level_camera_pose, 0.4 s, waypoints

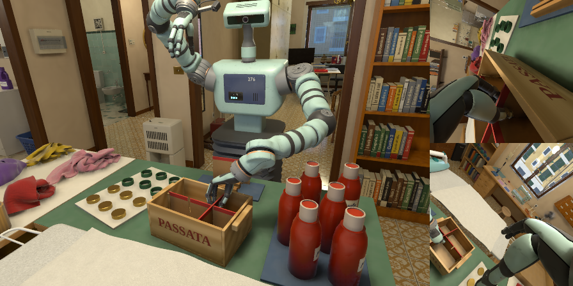R -88 24 796, 0 100 0, -38 0 -92, 81, tips 13 -10 103, 18 89 104, 3 90 105. L -6 444 646, -25 91 -34, 85 3 -53, 3, tips 13 -32 105, 18 -47 106, 4 -47 106. Base. Camera 534, -1 36 93, 100 3 0
R478506449500600500462500408081t500500500i500500500m500500500 L498611412475591466585503447003t500500500i500500500m500500500 B500500500

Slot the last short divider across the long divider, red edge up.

L499602413476591465586503449021t500509499i500492499m500491499
